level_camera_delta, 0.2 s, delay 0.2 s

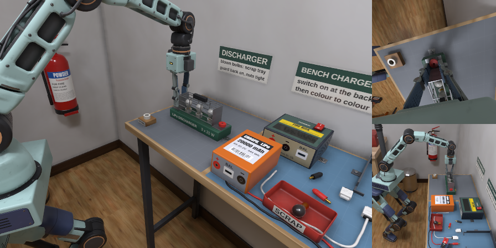R -11 349 808, 0 100 0, 72 0 70, 28. Base. Camera 417, 1 49 87, 100 -3 0

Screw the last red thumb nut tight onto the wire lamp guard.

R490500517499500500499 B500500500
